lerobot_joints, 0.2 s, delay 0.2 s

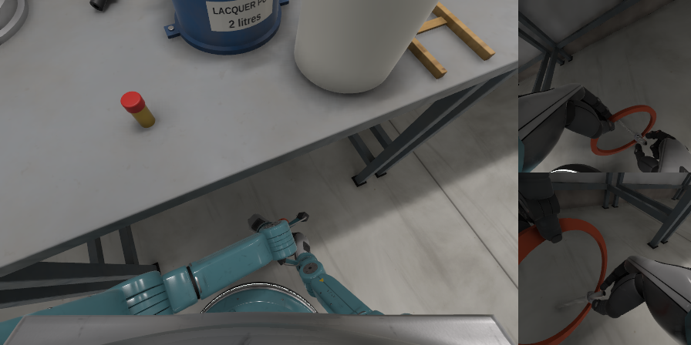R joints 17 -2 -23 39 -99 -11 159, 355 -88 163, 3 51 -86, 83 -49 -26, 12, tips 15 28 124, 15 66 125, 6 44 74. L joints 32 -5 -64 67 164 79 -60, 382 -27 285, -15 -28 -95, -59 -74 31, 1, tips 15 -39 124, 21 -55 125, 5 -55 125. Torso joints 13. Base. Head 0 68. Camera 281 0 1029, 38 0 -93, 0 -100 0
{"right_j1.pos": 17.4, "right_j2.pos": -2.4, "right_j3.pos": -23.2, "right_j4.pos": 38.9, "right_j5.pos": -98.9, "right_j6.pos": -10.8, "right_j7.pos": 159.5, "right_grip.pos": 12, "right_thumb_x.pos": 14.8, "right_thumb_y.pos": 27.9, "right_thumb_z.pos": 124.1, "right_index_x.pos": 15.2, "right_index_y.pos": 66.0, "right_index_z.pos": 125.0, "right_middle_x.pos": 6.3, "right_middle_y.pos": 43.6, "right_middle_z.pos": 74.0, "left_j1.pos": 32.0, "left_j2.pos": -4.8, "left_j3.pos": -63.7, "left_j4.pos": 67.0, "left_j5.pos": 163.5, "left_j6.pos": 79.4, "left_j7.pos": -59.6, "left_grip.pos": 1, "left_thumb_x.pos": 15.0, "left_thumb_y.pos": -39.2, "left_thumb_z.pos": 124.1, "left_index_x.pos": 20.6, "left_index_y.pos": -55.0, "left_index_z.pos": 125.0, "left_middle_x.pos": 5.2, "left_middle_y.pos": -55.3, "left_middle_z.pos": 125.0, "t1.pos": 13.5, "forward.pos": 0.0, "left.pos": 0.0, "turn_left.pos": 0.0, "pan.pos": -0.1, "tilt.pos": 67.9}

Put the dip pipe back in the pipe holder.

{"right_j1.pos": 17.4, "right_j2.pos": -2.4, "right_j3.pos": -23.3, "right_j4.pos": 38.9, "right_j5.pos": -99.0, "right_j6.pos": -10.8, "right_j7.pos": 159.5, "right_grip.pos": 3, "right_thumb_x.pos": 14.9, "right_thumb_y.pos": 34.3, "right_thumb_z.pos": 124.1, "right_index_x.pos": 15.3, "right_index_y.pos": 59.3, "right_index_z.pos": 125.1, "right_middle_x.pos": 6.9, "right_middle_y.pos": 43.5, "right_middle_z.pos": 73.2, "left_j1.pos": 32.0, "left_j2.pos": -4.8, "left_j3.pos": -63.7, "left_j4.pos": 67.1, "left_j5.pos": 163.6, "left_j6.pos": 79.4, "left_j7.pos": -59.6, "left_grip.pos": 0, "left_thumb_x.pos": 17.2, "left_thumb_y.pos": -68.1, "left_thumb_z.pos": 110.1, "left_index_x.pos": 19.7, "left_index_y.pos": -37.1, "left_index_z.pos": 116.8, "left_middle_x.pos": 4.6, "left_middle_y.pos": -45.5, "left_middle_z.pos": 120.2, "t1.pos": 13.5, "forward.pos": 0.0, "left.pos": 0.0, "turn_left.pos": 0.0, "pan.pos": -0.1, "tilt.pos": 67.9}
